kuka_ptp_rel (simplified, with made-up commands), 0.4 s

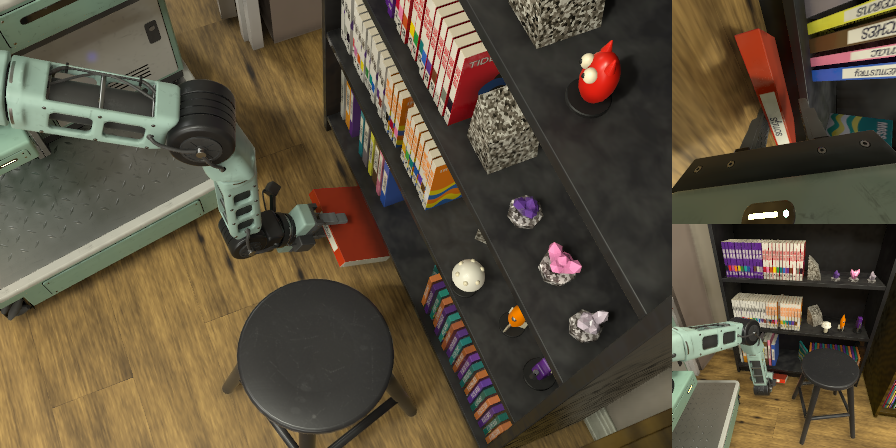R joints -61 103 -7 79 -22 -60 -83, 482 382 76, 13 82 -56, 10 55 83, 40. Torso joints 238. Camera 1037 38 1610, -33 21 -92, 52 85 0

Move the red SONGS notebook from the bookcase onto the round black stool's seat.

PTP_REL {A1 -0.42, A2 -0.65, A3 -0.13, A4 0.26, A5 0.07, A6 2.07, A7 0.26}
GRIP(40.2)
